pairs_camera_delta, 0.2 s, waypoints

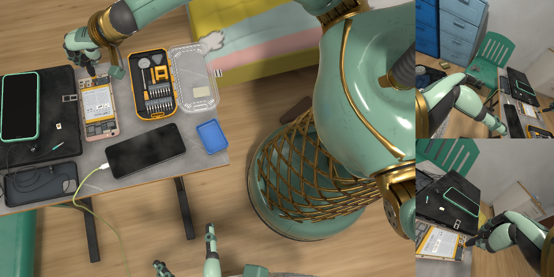R -240 -154 824, -8 30 95, -97 -24 0, 5, tips 12 31 104, 20 49 105, 5 48 105. L -35 166 619, -38 -64 67, 78 -61 -14, 81, tips 13 10 103, 18 -89 104, 3 -89 105. Camera 853, 0 -30 -95

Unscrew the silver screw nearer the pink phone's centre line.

R: position x=+0 y=+1 z=+3 rotation rx=+1.1 ry=-5.0 rz=-17.0 grip=-5 thumb thumb_x=+2 thumb_y=+9 thumb_z=-3 index index_x=+0 index_y=-5 index_z=-2 middle middle_x=+0 middle_y=-3 middle_z=-1 | L: position x=+0 y=+0 z=+0 rotation rx=+0.0 ry=+0.0 rz=-0.1
